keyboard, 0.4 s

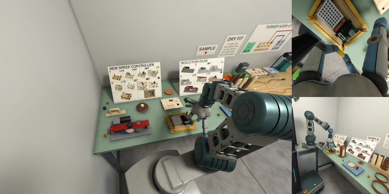R 316 606 381, 0 100 0, 98 0 19, 24, tips 0 -21 158, 117 0 145, 0 23 158, -117 0 145. Base. Camera 698, 0 71 70, 100 0 0

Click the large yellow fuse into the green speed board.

> a9 r7 w14 x17 thumb 0 17 -12 index -6 0 4 middle 0 -26 -22 ring 6 0 4
